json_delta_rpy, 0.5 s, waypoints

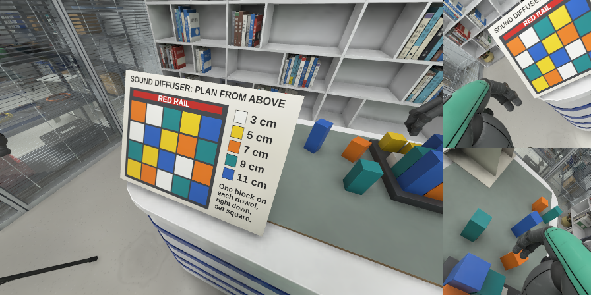R 541 -498 174, 1 -3 -100, 45 89 -2, 63, tips 15 7 124, 24 86 126, 6 85 126, -10 41 63, -21 39 57. L 364 314 253, 0 -1 -100, -98 20 0, 62, tips 15 -8 124, 24 -86 125, 6 -86 125, -10 -40 66, -21 -39 60. Base. Head 0 22. Camera 242 0 392, 75 0 -66, 0 -100 0

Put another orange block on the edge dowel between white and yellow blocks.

{"right": {"position": {"x": 51.7, "y": 36.5, "z": -17.4}, "rotation": {"roll": 1.0, "pitch": 0.5, "yaw": -20.3}, "thumb": {"thumb_x": 0.0, "thumb_y": 0.9, "thumb_z": 0.0}, "index": {"index_x": 0.0, "index_y": 0.2, "index_z": 0.0}, "middle": {"middle_x": -0.1, "middle_y": -0.5, "middle_z": 0.0}, "ring": {"ring_x": 0.0, "ring_y": -1.1, "ring_z": 2.8}, "little": {"little_x": -0.1, "little_y": 0.1, "little_z": 1.4}}, "left": {"position": {"x": 0.8, "y": -0.2, "z": 0.3}, "thumb": {"thumb_x": 0.0, "thumb_y": 0.1, "thumb_z": 0.0}, "index": {"index_x": 0.0, "index_y": -0.2, "index_z": 0.0}, "middle": {"middle_x": 0.0, "middle_y": -0.2, "middle_z": 0.0}, "ring": {"ring_x": -0.1, "ring_y": 0.0, "ring_z": -0.2}, "little": {"little_x": 0.5, "little_y": -0.1, "little_z": -0.3}}, "base": {"forward": 0.0, "left": 0.3, "turn_left": 0.1}}
